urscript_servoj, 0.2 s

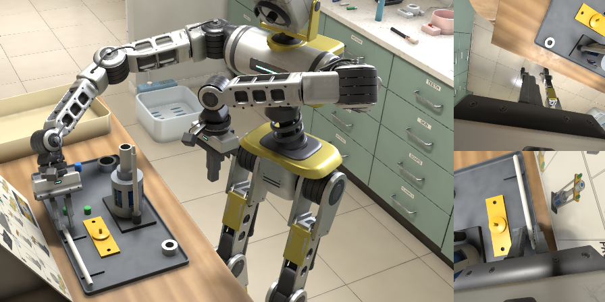R joints 80 36 -104 52 -55 53 -65, 604 -228 889, 20 46 -87, 92 -39 0, 19. L joints 121 25 -114 104 -65 76 -122, 408 76 1080, 0 1 -100, -21 -98 -1, 0. Torso joints 463. Camera 1332 833 1909, -66 -52 -54, -64 77 4
servoj([1.3968, 0.6257, -1.8086, 0.9104, -0.9685, 0.9297, -1.1336]) # right
rq_move(210) # right
servoj([2.1119, 0.4321, -1.9837, 1.8083, -1.1301, 1.3265, -2.1321]) # left
rq_move(255) # left
set_torso([0.463])

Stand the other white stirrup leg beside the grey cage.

servoj([1.3739, 0.6146, -1.8017, 0.8846, -0.9643, 0.9231, -1.1544]) # right
